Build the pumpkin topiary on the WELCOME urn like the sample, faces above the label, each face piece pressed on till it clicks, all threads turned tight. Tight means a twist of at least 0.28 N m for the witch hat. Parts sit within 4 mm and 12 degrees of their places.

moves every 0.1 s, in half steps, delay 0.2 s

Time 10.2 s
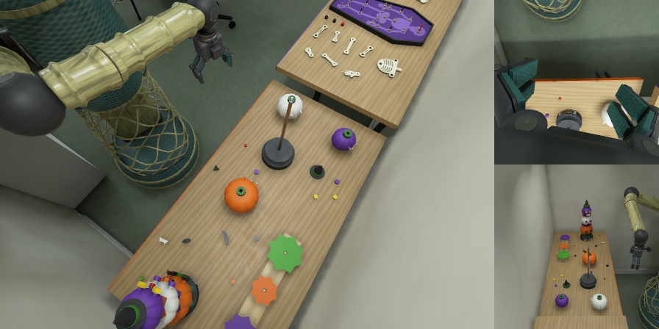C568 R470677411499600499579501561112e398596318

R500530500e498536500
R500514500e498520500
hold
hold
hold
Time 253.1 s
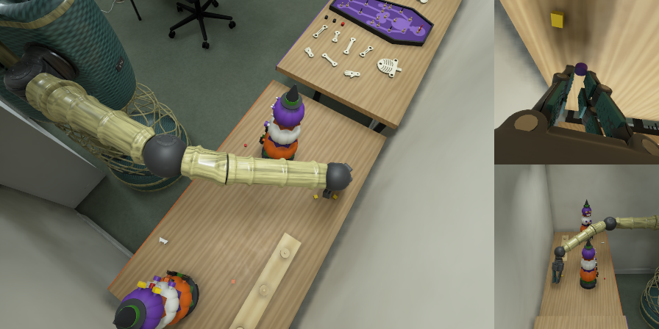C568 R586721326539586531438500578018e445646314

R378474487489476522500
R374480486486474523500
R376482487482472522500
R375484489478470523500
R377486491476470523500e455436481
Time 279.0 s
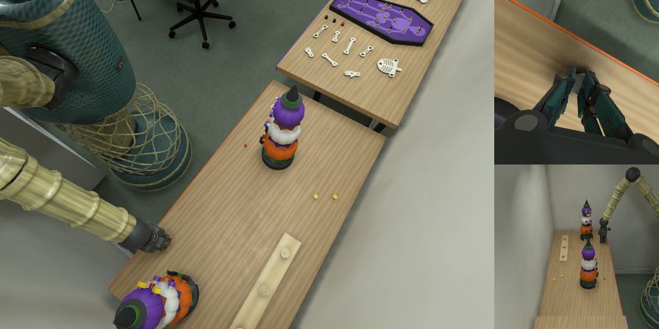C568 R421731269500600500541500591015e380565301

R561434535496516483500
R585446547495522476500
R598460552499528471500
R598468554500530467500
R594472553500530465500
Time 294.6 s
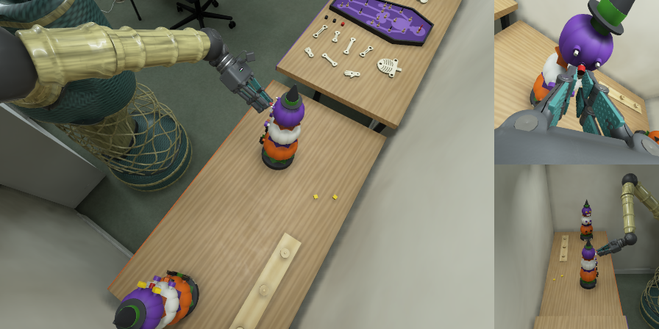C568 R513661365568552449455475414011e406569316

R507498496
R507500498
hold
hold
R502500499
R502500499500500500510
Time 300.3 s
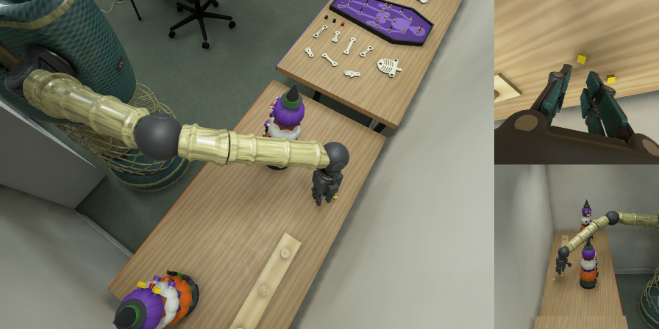C568 R567723306507596473596501528026e448633321

R500532502e503516503
R500516502
R500504502
R500500502
R500498500500498500481
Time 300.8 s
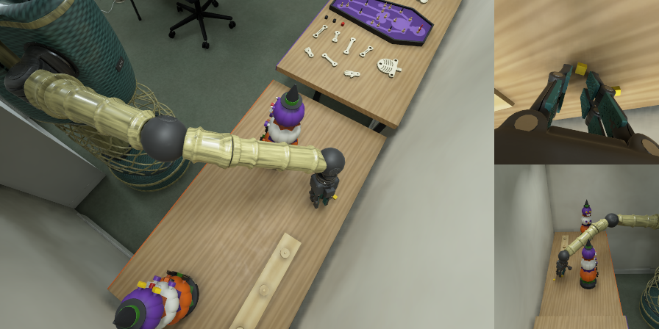C568 R567731306507596473596501528026e449637322

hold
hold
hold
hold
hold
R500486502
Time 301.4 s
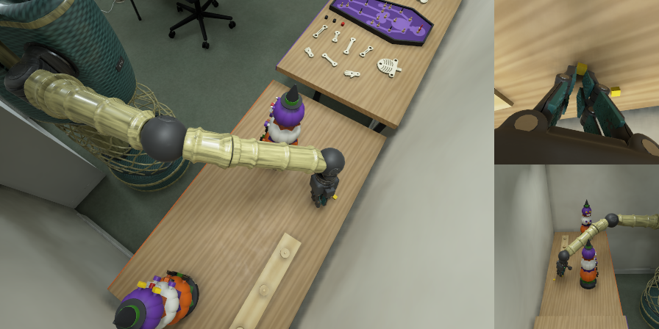C568 R567731306507596473596501529013e449637322

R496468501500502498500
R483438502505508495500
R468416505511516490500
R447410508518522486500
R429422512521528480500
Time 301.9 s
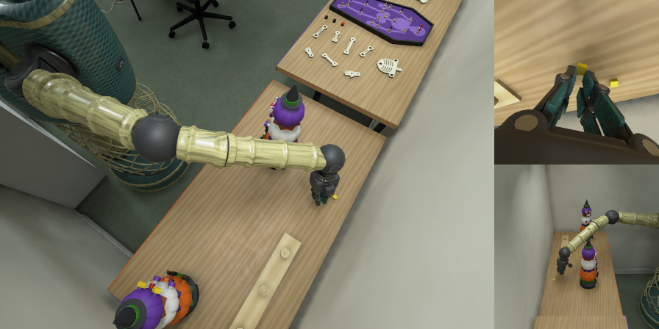C568 R565722306509596475597498525013e446632319

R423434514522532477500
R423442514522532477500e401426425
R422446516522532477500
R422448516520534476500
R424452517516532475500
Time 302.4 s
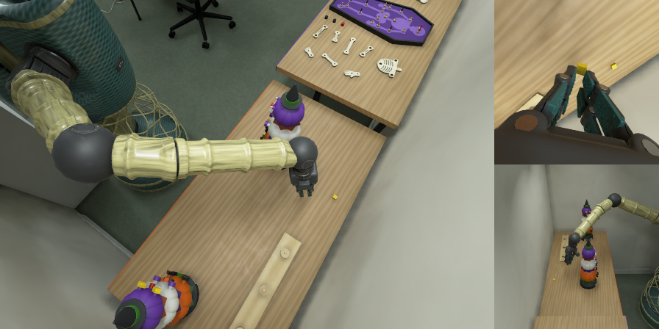C568 R547704309524596487597475497014e423609299

R428456518514530475500
R432458519514530475500
R436458519514528477500
R439460522511526478500
R445460524510524478500
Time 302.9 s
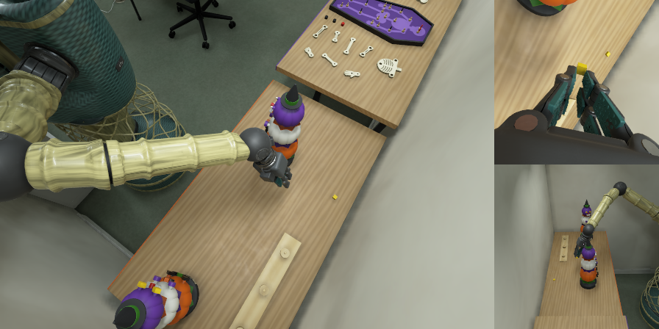C568 R529693313543590491584457468013e398594287

R449462523508524477500
R453464526508524477500
R457466527508524477500
R460466529506524477500
R463466534504524476500
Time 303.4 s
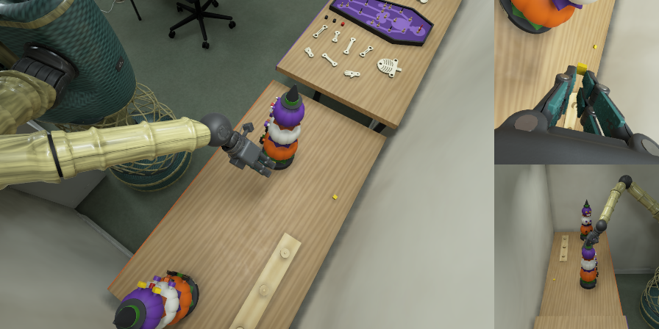C568 R514682319559579486563443447013e380585283

R465466541504524474500
R470466546505526470500
R471466551504526468500
R475468562500526467500
R479468571498528467500
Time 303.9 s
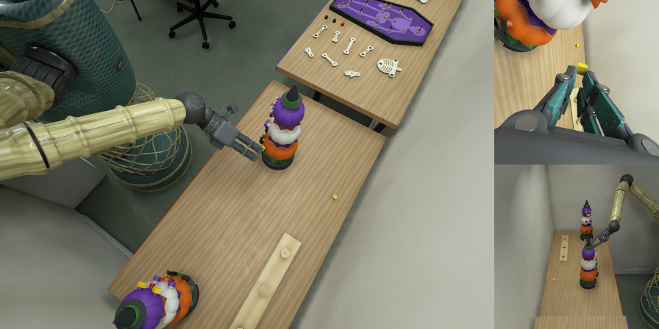C568 R504672330574561472530433432013e374585280

R484468583498528467500
R489470590495528468500
R495474598493528470500
R506476602492526471500
R525478594493522476500
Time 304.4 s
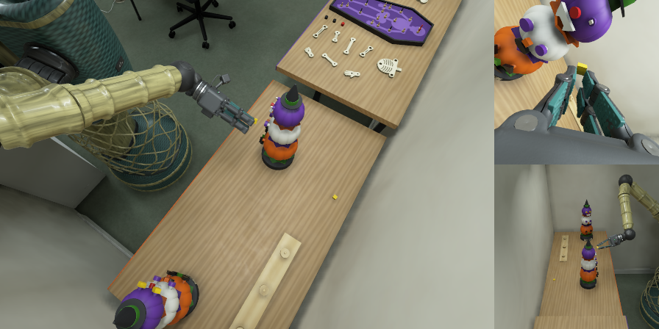C568 R499664348580539454495429430013e390580292

R539484577494518482500
R553490537495510488500
R557494503498504493500
R541498485499502498500
R524500487
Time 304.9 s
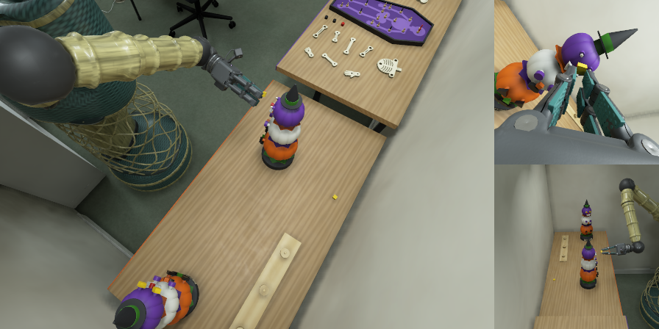C568 R508658369576519438467428438013e416575320

R512498495
hold
hold
hold
hold
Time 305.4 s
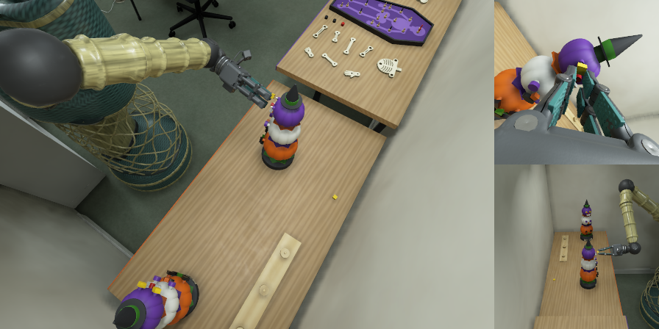C568 R513658367576519437467428439013e418576321

R502500500
R505500497502500500500
R507500498
R507500498
R509500496
R509500496
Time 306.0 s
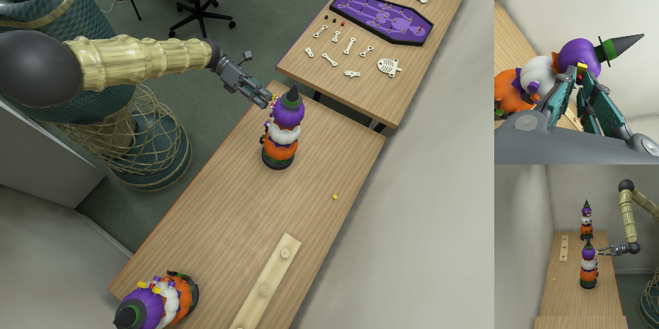C568 R514658366576519437467429438013e418577320

R507500496
R507498496
hold
hold
R505500497
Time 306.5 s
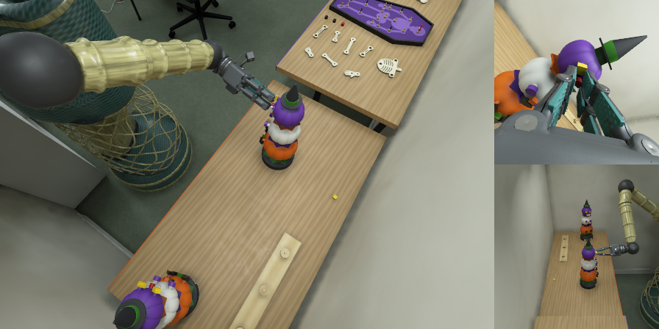C568 R516658366576519438467429438013e418577320

hold
hold
R502500499
R502500499500500500510
R502498499500500500505
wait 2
R497500503
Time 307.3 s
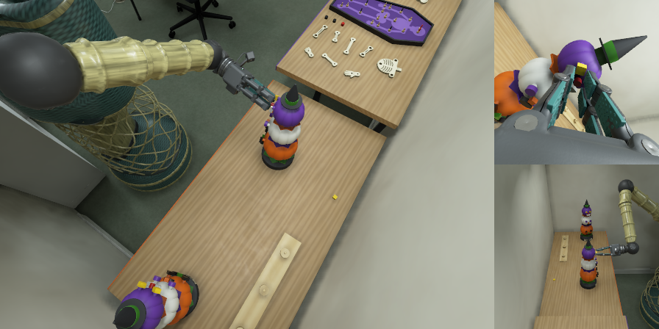C568 R516658365576519438467429438020e418577320

R488500507
R474500512
R453500517502500500500
R437502516504500499500
R441508482511500497500
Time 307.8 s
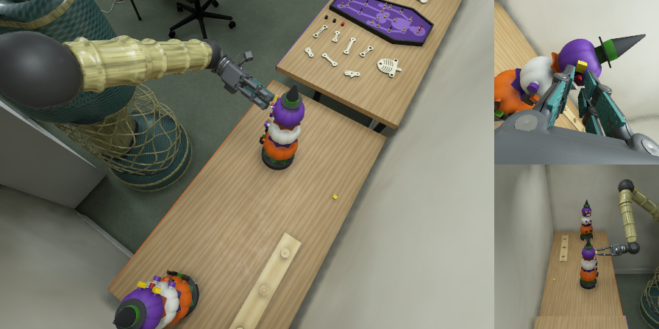C568 R513658367576519438467429438018e417577320

R454516444520500493500
R475522414533500491500
R494522406540500489500
R505522411548500487500
R510522422554500488508
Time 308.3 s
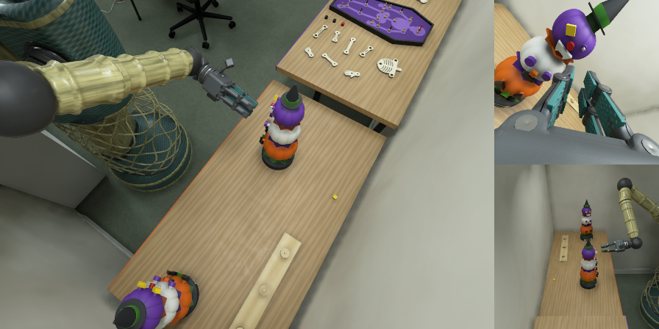C568 R501661358577525442465441428018e407580304

R514520431558500491500
R516518444558502491500
R517518455559504494500
R520518462561506496500
R523518464560508500500
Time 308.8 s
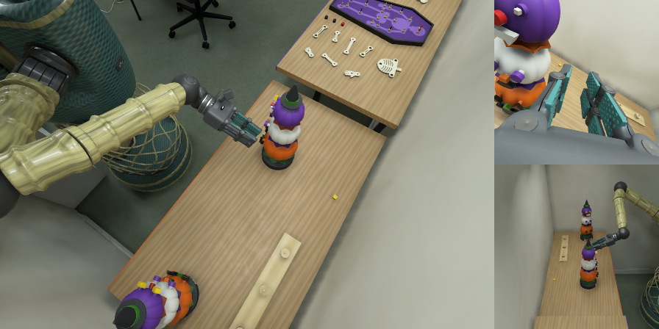C568 R503667338580543458459486410026e385601276

R524520467559510502500
R529522472559512502500
R533522475557514503500
R541524477556516505500
R546526478556516507500
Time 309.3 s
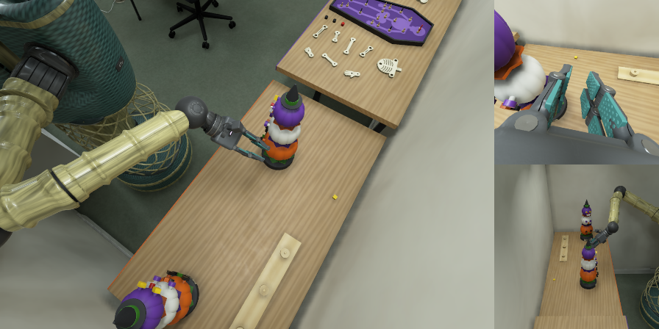C568 R510673328577560479451536420026e374616265

R550528479555518509500
R554528480553520509500
R560530483551522510500
R565530485551524512500
R569530486548524514500
